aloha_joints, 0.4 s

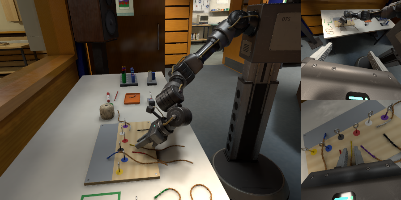R joints 32 47 -18 62 -56 -89 -34, 484 -712 20, -11 -74 -67, -99 15 0, 20. L joints 101 32 -74 86 -62 46 -120, 540 59 447, -21 -82 -53, -96 28 -7, 110. Torso joints 767. Camera 1092 -618 492, -91 -7 -42, -6 100 -2
[1.768, 0.557, -1.291, 1.493, -1.083, 0.806, -2.089, 1.00, 0.550, 0.826, -0.316, 1.078, -0.975, -1.548, -0.599, 0.18, 0.767]

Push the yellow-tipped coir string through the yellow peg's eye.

[1.769, 0.555, -1.292, 1.490, -1.084, 0.807, -2.089, 1.00, 0.555, 0.835, -0.361, 1.060, -0.939, -1.512, -0.603, 0.18, 0.767]
